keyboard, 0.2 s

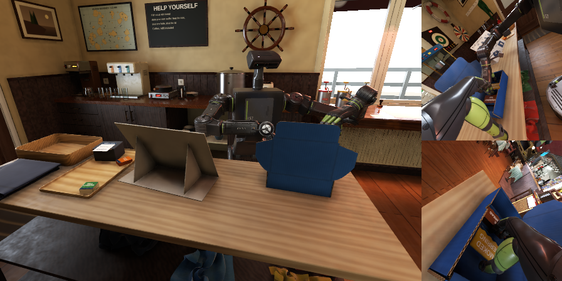R 332 486 836, -7 97 -25, 95 0 -30, 71, tips 15 5 125, 21 89 126, 4 92 125, -13 89 121, -28 90 109. L 546 329 943, -20 98 -5, 95 20 23, 96, tips 15 12 123, 21 -106 124, 4 -107 125, -13 -107 121, -28 -104 102. Base. Camera 518, 0 36 93, 100 1 0

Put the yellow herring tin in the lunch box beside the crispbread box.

R> r39 s1 middle 0 -3 0
